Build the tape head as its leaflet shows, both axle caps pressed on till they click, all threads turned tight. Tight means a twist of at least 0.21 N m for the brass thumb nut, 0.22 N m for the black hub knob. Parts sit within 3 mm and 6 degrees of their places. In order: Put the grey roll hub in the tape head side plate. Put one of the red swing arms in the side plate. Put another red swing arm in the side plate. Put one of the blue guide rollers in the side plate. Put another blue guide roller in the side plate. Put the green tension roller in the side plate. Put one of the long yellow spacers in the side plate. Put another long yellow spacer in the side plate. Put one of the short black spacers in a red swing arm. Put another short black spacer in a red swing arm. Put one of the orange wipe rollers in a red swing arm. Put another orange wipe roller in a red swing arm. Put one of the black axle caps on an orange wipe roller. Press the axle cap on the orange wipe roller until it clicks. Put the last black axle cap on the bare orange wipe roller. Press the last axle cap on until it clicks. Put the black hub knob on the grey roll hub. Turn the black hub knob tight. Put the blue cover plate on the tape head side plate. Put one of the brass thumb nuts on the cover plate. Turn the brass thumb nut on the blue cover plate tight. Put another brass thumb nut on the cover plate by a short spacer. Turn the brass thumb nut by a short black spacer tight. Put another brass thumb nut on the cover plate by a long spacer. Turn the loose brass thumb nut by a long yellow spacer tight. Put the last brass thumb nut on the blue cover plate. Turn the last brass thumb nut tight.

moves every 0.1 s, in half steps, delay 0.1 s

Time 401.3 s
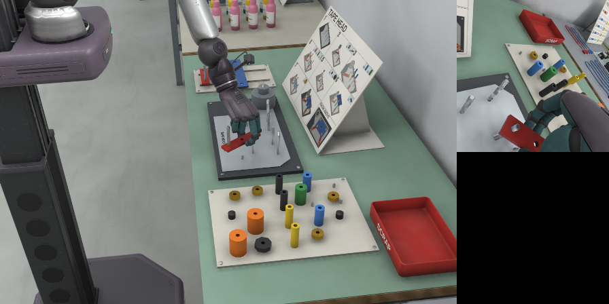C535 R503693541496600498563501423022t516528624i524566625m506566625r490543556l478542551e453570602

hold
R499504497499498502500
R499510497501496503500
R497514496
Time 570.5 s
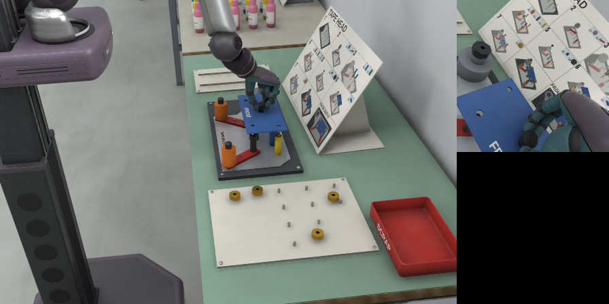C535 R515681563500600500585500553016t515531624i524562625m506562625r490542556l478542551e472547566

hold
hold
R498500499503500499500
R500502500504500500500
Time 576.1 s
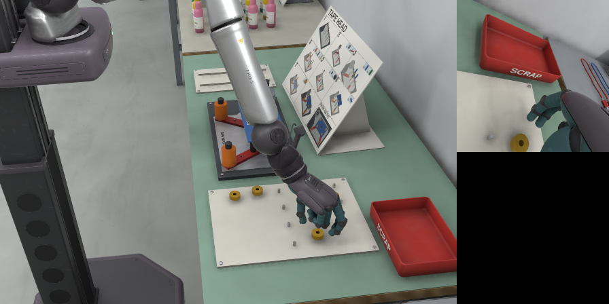C535 R542701465500600500588500453054t515512624i524581625m506581625r490540566l478539560e485575511

Re501504503
hold
hold
hold
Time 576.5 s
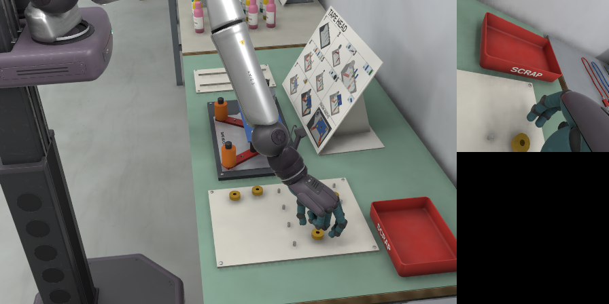C535 R542702465500600500588501453054t515512624i524581626m506581625r490540566l478539560e485576512

hold
hold
R498498504
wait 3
R497510501t500506500i500494500m500495500
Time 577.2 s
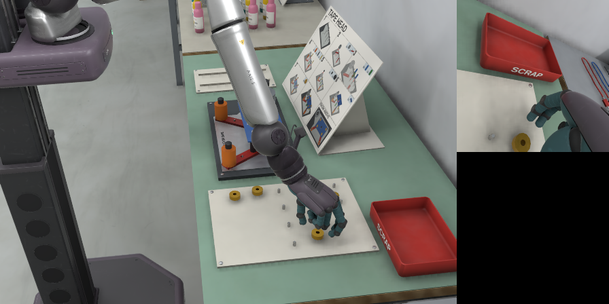C535 R542702465500600500588501453054t515512624i524581626m506581625r490540566l478539560e485576512

R497522501t500512500i500488500m500489500
R497528501t500512500i500488500m500489500
R497524501t500511500i500487500m500489500
R497516501t500509500i500494500m500496500
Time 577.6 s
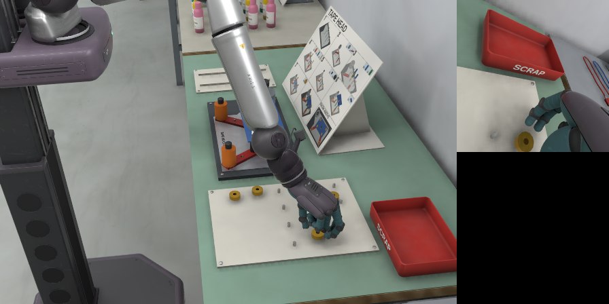C535 R542705465499600500588501453035t515522624i524571626m506572625r490540566l478539560e485579512

R497510501t500503500i500495500m500496500
Rt500504500m500496501
Rt501505498i499495498m500497499r500500499l500500499
Rt501511497i499493498m500496498r500500497l501500497
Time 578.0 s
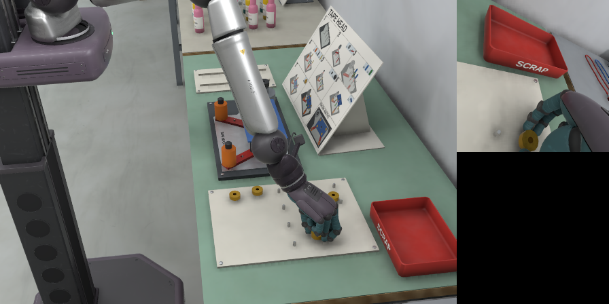C535 R542707465500600500588500453023t515528625i524564626m506566625r490540566l478539560e486581512

R497498501
R498486504499494497500t501511497r500500497l501501497
R497474510499486497500m500496498r500500497l501500497
R493462530500476500500t501513497i499493498m500494498l500500498
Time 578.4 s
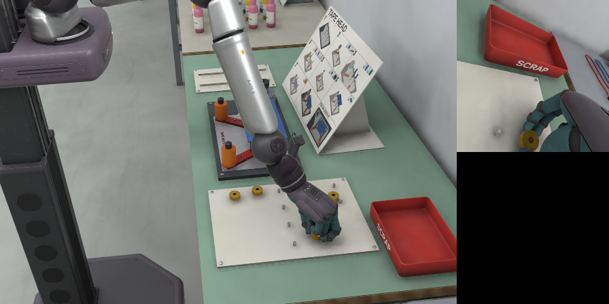C535 R541707465500600500588500453020t515529624i524563625m506566625r490540563l479539557e486581513

R488456555500470500500t501512497r500500497l500500498
R484450585500466500500
R480450609500464500500r500501497l500501498
R477450622500464500500
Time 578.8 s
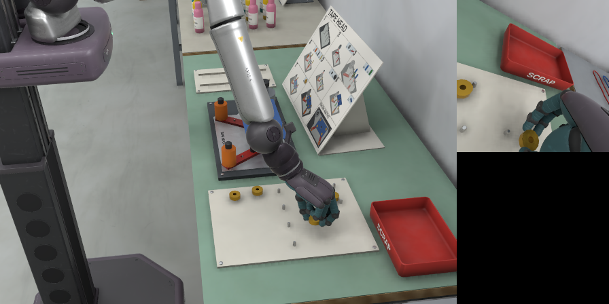C535 R540700473500600500595500467020t515530624i524563625m506565625r490540559l479540554e485574516

R475454627500464500500
R474458629500464500500t501513496i498492498r500501499l500501498
R475460630502464501500
R475462630502464501500t501512497i498493498r500501499e486454568
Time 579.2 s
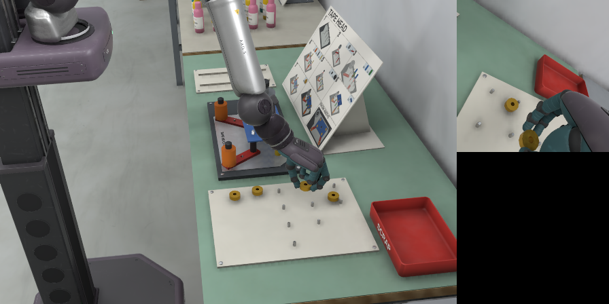C535 R537692494501600499599499488019t515530624i524563625m506565625r490541557l478541552e485564528

R475464630502464501500e484456568
R474466632502464501500
R474468632500464500500t501511497r499501499
R474470632500464500500
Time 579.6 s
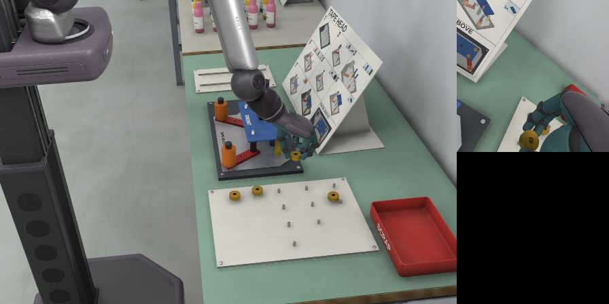C535 R533686516500600500600500509020t515529624i524563625m506565625r490541557l478541551e482556540

R474472632500464500500
R474474633502464501500i499494498m500495498r500501500e473470558
R474476633502464501500
R475478634502464501500
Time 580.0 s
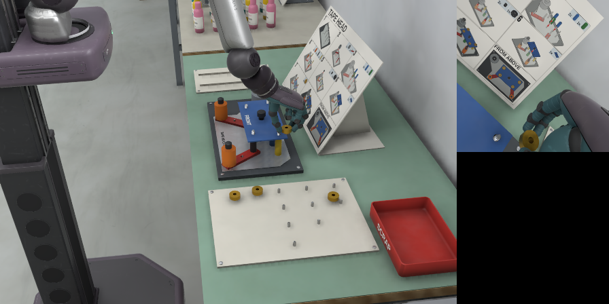C535 R530682536501600500596499527020t515529624i524563625m506565625r490542556l478541551e478550551

R476482633500464500500
R476486633500464500500
R474492632500462500500e478492549
R476500625500464500500
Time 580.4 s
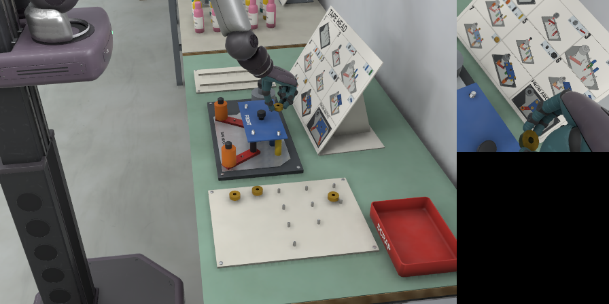C535 R525679561500600500587500549020t515529624i524563625m506565625r490543556l478541551e474546560

R477508615502464501500
R481520590502470501500
R487530561502476501500
R492530532500484500500
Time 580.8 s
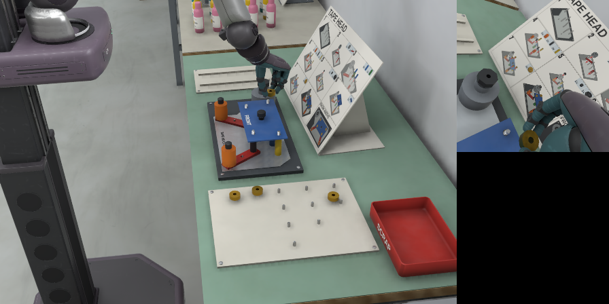C535 R522680581500600500575500566020t515529624i524563625m506565625r490543556l478541551e471547566

R495522513
hold
hold
hold
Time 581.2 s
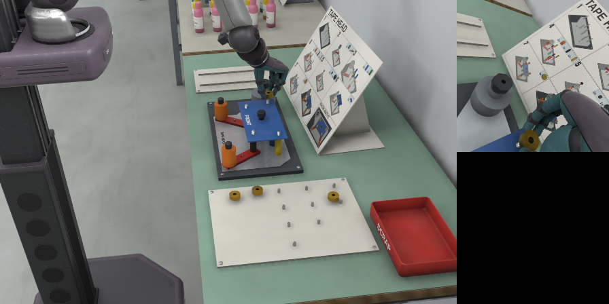C535 R521684586500600500570500571020t515529624i524563625m506565625r490543556l478541551e473551568

hold
hold
hold
R498498495
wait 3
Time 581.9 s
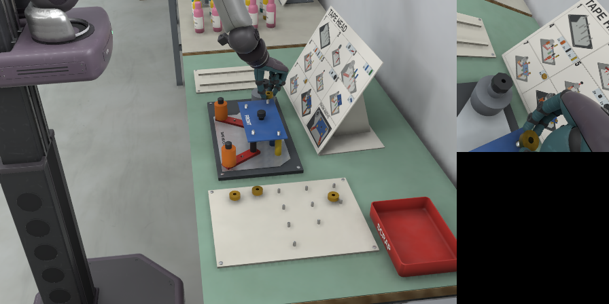C535 R521684585500600500570500571020t515529624i524563625m506565625r490543556l478541551e473551568

hold
R498504499504500502500
R498508499504500505500
R498512499
R498510499
R498512499502500501500
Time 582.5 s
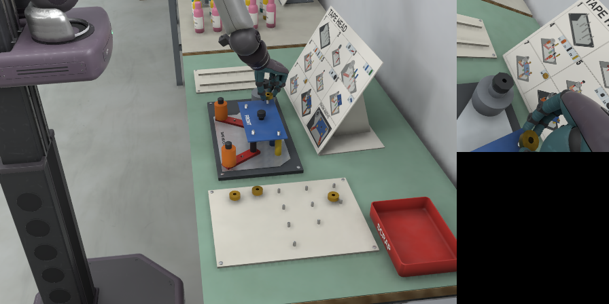C535 R521685585498600502570500571020t515529624i524563625m506565625r490543556l478541551e474552566

R498512499502506501500t500511497
R498510499499536502500e479514557
R498504499499570502500e445514611
R498500499497580501500t500513497
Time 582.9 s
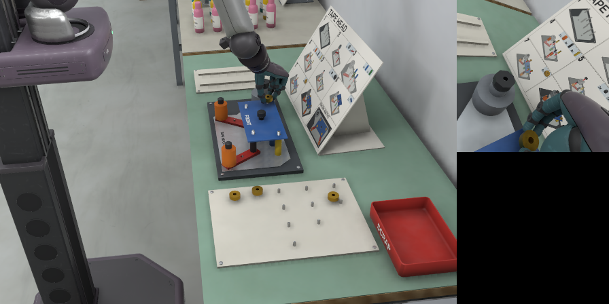C535 R521688586497600502574500568020t515529624i524562625m506565624r490543556l478541551e474554568

R499500497498558499500
Rt502513496m500494498
Rt504513496
hold
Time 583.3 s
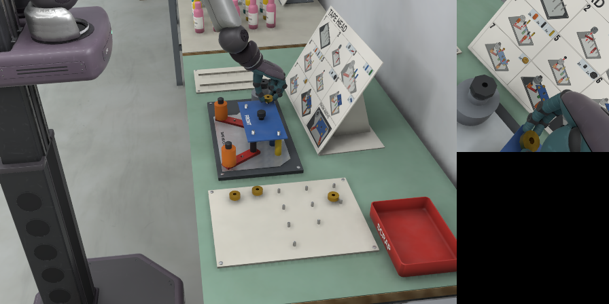C535 R521688586497600503593501538020t513529624i524562625m506565624r490543556l478541551e466555583

R497500496
Rt502512497m499495499
Rt500504499i500498499m500498499
Rt500499500i500501500m500501500
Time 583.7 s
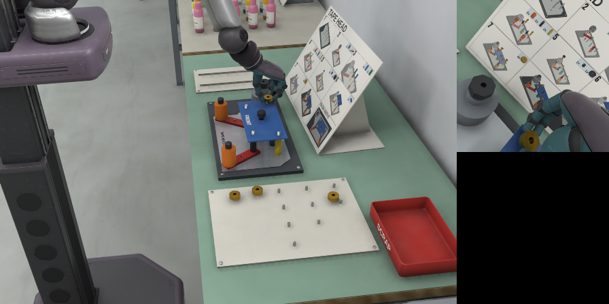C535 R521688586498600502593501537020t514529624i524562625m506565624r490543556l478541551e466555583

Rt500497500i500503500m501503500
Rt500495500i500505500m500505500
Rt500492500i500510500m500508500r500498504l501498502
Rt501494500i500509500m500506500r500499504l501498505
Rt501497500i500505500m500503500r500497504l500499504
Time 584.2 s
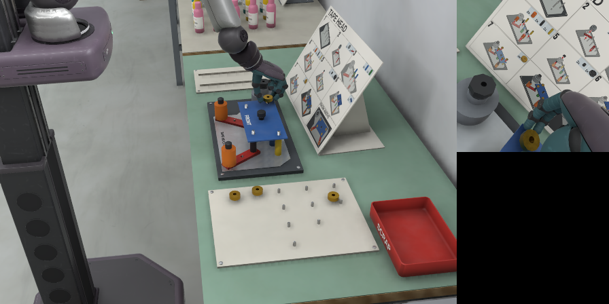C535 R521688586498600502593501537031t514523624i524568625m506570625r490542557l478541551e466555584

R500498500r500499505l500499503
R506496510497500496500r500499505l500500502
R513494523496500495500r500501503
R520494534496500495500r500500502l501500502
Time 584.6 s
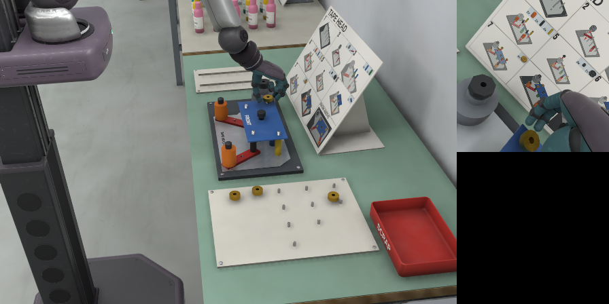C535 R521688586498600502593501537038t515520624i524573625m506574625r490540563l478539556e465555584

R527496539r500500502
R538498527t500502500l500500502
R547498510m500500501l500500502
R547498480t498505500
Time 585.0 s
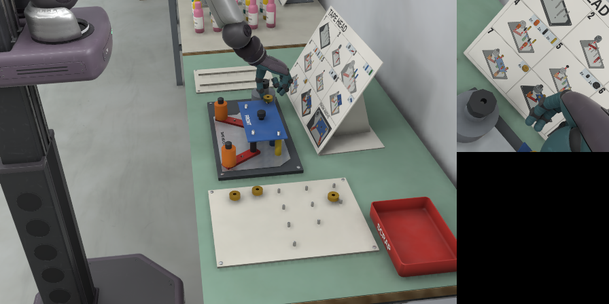C535 R526687592500600500593500537041t516517624i524573625m506574625r490540566l479539558e464556586

R534498457
R509498446
R482500445t494499500
R460502465t496497500
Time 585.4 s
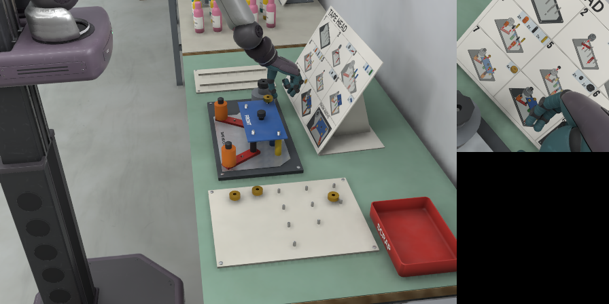C535 R532687588500600500593500536034t517525624i524573625m506574626r490540566l479539560e469557580

R450502487t498495501e476498532
R456500515t500496500e470504543
R464500537t502496500e467504544
R486498547t504498500e478502529
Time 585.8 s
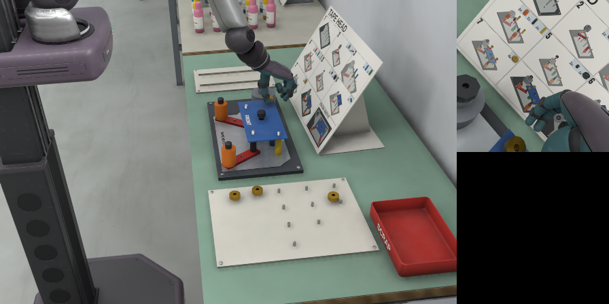C535 R526687584500600500593500537038t511521624i524573625m506574626r490540566l479539560e466556583

R508498548t506501500
R533498531t506504500
R550498513t505507500
R548498483t502509500
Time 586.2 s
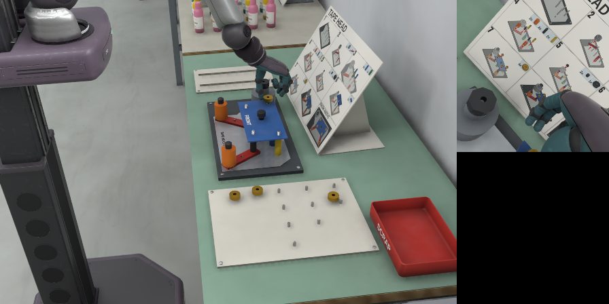C535 R525688591500600500593500537045t514513625i524573625m506574626r490540566l479539560e464557586

R535498460t499506500
R509498446
R484498446t493500500
R461500463t493496500
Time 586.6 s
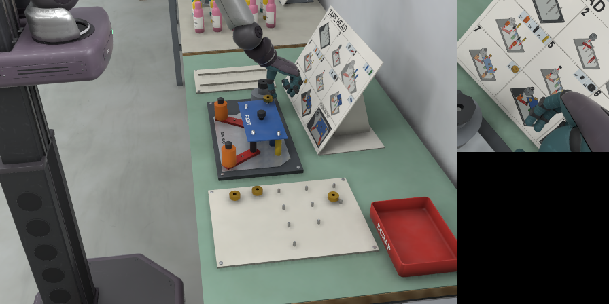C535 R532687588500600500593500537033t520526624i524573625m506574626r490540566l479539560e469557580

R449502484t494493500
R452502513t497490501
R464500537t501491501
R488498548t503494501
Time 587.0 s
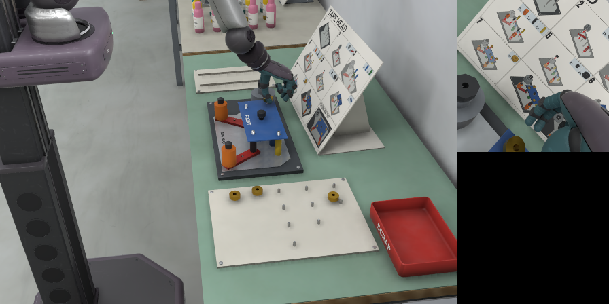C535 R526688584500600500593500537036t510522624i524573625m506574626r490540566l479539560e467556582

R508498548t506498501
R532498533t507503500
R548498512t506507500
R548498483t503509499
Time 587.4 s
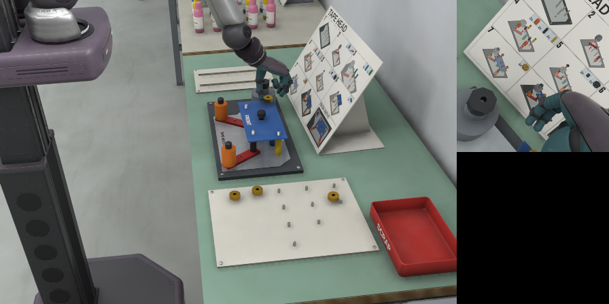C535 R525688592500600500593500537047t514511625i524573625m506574626r490540566l479539560e465557586

R538498459t500510499
R511498447t496508499e517500477
R485500444t493504500e504498493
R460500460t492499500e491500513
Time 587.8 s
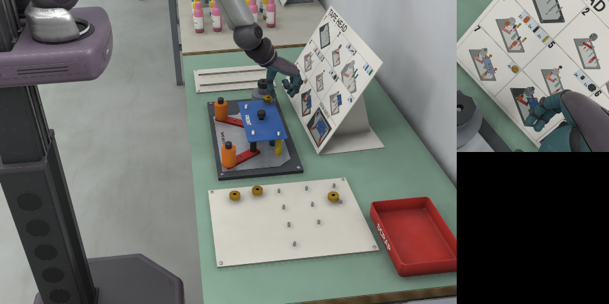C535 R532688588500600500593500537034t522525624i524573625m506574626r490540566l479539560e469557580

R449502484t493494501e482498525
R452502513t496491501e475500534
R462502536t500490502e473504538
R483500548t504491502e478502529
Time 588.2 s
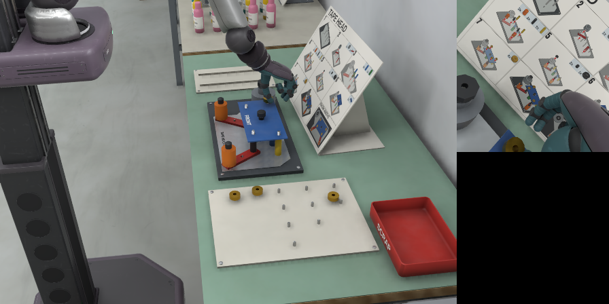C535 R526688584500600500593500536033t509526623i524573625m506574626r490540566l479539560e467556583

R507498549t507496501
R531498535t508501500
R549498515t507506500
R548498483t504509500
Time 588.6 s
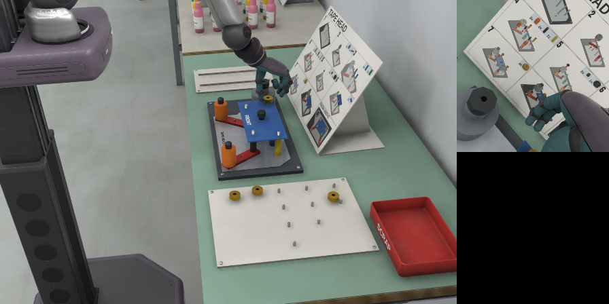C535 R525688592500600500593500537047t514511625i524573625m506574626r490540566l479539560e465557586

R538498459t500510499
R512498445t496509499
R485498444
R462500461t492499500
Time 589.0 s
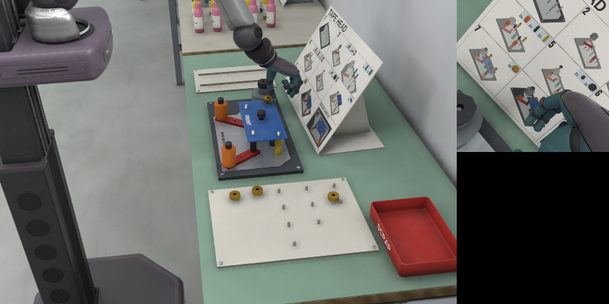C535 R532688588500600500593500537034t522525624i524573625m506574626r490540566l479539560e469557580

R449502484t493494501
R451502515500500500500t496491501
R462502536t499489502
R484500551t503491501
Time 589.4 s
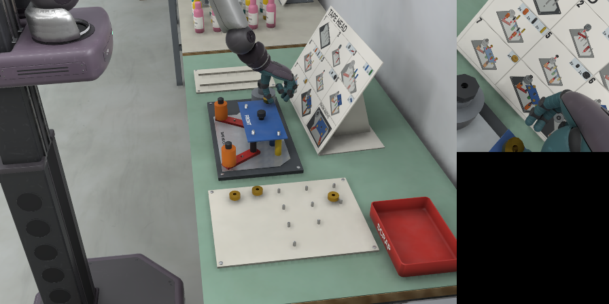C535 R526688584500600500593500536032t510526623i524573625m506574626r490540566l479539560e467556582

R502500551t507496501
R494498528t508501500
R474498502t507506500
R468500471t503506500e489498512
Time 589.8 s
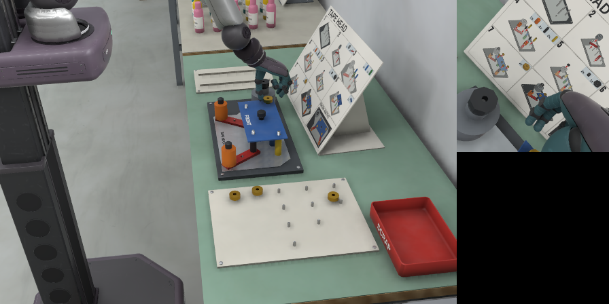C535 R524688592500600500593500537045t514514625i524573625m506574626r490540566l479539560e464557586

R478500456t500504500
R494502460
hold
R499500490
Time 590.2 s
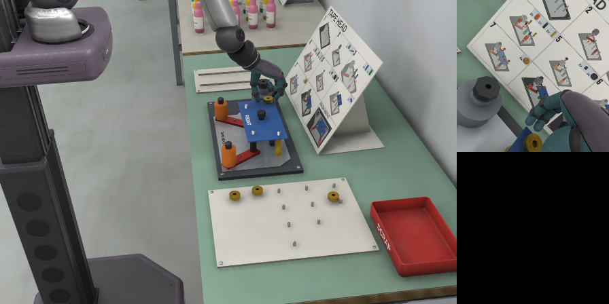C535 R521688587500600500593500536039t516520624i524573625m506574626r490540566l479539560e464556587

hold
hold
hold
R508498511
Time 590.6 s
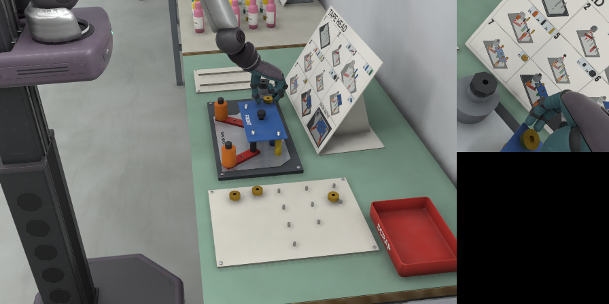C535 R521689586500600500593500536039t515520624i524573625m506574626r490540566l479539560e464556586

R519496524
R526496537
R530496537
R540498524
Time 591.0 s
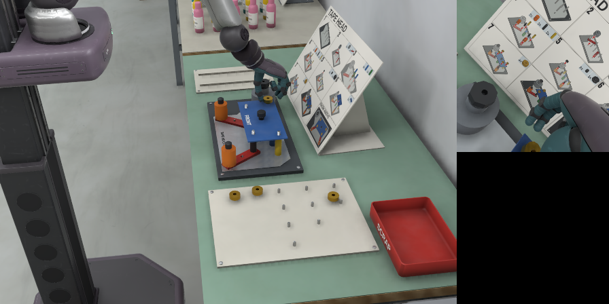C535 R524688590500600500593500537042t515517625i524573625m506574626r490540566l479539560e464557586

R548498508t500505500
R547498480t498506499
R533498456t497504499
R507496445t495503499
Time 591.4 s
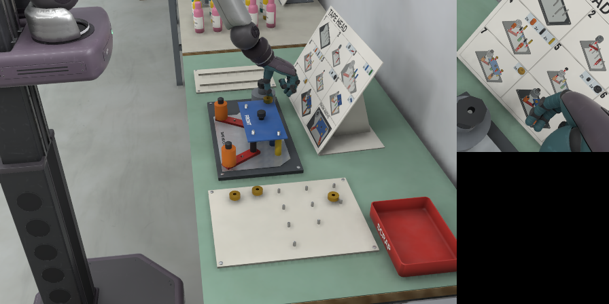C535 R531688591500600500593500536037t519521624i524573625m506574626r490540566l479539560e467558583

R479498446t494500500
R458500464t495497501
R450502487t497494501
R457500517t499494501
